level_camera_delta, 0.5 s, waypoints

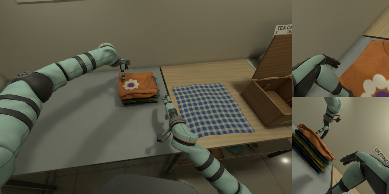R 87 516 344, -9 78 62, -11 -63 77, 81, tips 13 -11 103, 18 89 104, 3 90 105. L -125 491 571, 14 99 -6, -5 -5 -100, 81, tips 13 11 103, 18 -89 104, 3 -89 105. Base. Head 8 46. Camera 596, -1 78 62, 100 1 0

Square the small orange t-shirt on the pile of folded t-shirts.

Rt500500500i500500500m500500500 L499521500t500499501i500500500m500500500 B500500500 E500500
